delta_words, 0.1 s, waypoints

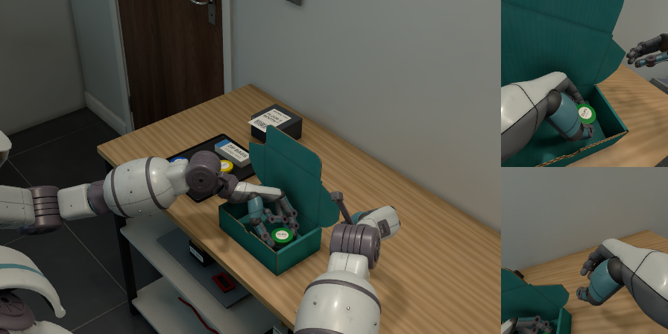R 246 980 1101, -26 64 72, 94 0 33, 29, tips 21 33 153, 30 83 154, 6 83 155. L 77 1106 1190, 40 70 -60, -83 0 -56, 30, tips 21 -23 153, 22 -92 154, 9 -55 79. Base. Camera 1153, 0 60 80, 100 0 0

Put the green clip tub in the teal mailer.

R left 1 up 1 tipaway 0 open 1t499499500i500500500m500500500 L right 7 down 20 near 6 ccw 1 close 15t501491499i501508499m500500500 B500500500
